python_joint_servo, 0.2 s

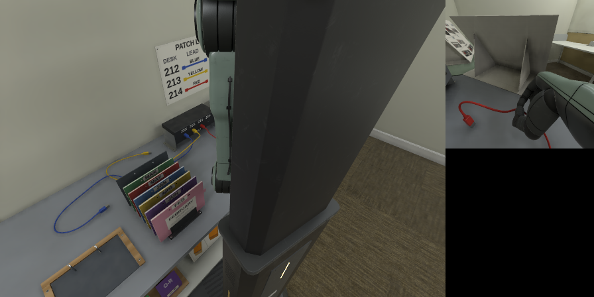R joints 36 -5 99 -38 -60 100, 428 -379 864, 47 -26 -84, -43 -90 4, 0, tips 23 46 129, 25 63 131, 8 54 77, -13 51 68. Torso joints 753. Base. Camera -260 237 1552, 63 -39 -67, -53 -85 0
arm.servo_j([0.628, -0.091, 1.722, -0.670, -1.048, 1.738])
arm.gripper.move(0.000)
arm.move_thumb(0.023, 0.046, 0.129)
arm.move_index(0.025, 0.063, 0.131)
arm.move_middle(0.008, 0.054, 0.077)
arm.move_ring(-0.013, 0.051, 0.068)
torso.move(0.753)
base.move(0.000, 0.000, 0.000)

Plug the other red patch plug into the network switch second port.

arm.servo_j([0.668, -0.112, 1.697, -0.634, -0.998, 1.646])
arm.gripper.move(0.001)
arm.move_thumb(0.023, 0.052, 0.126)
arm.move_index(0.027, 0.056, 0.127)
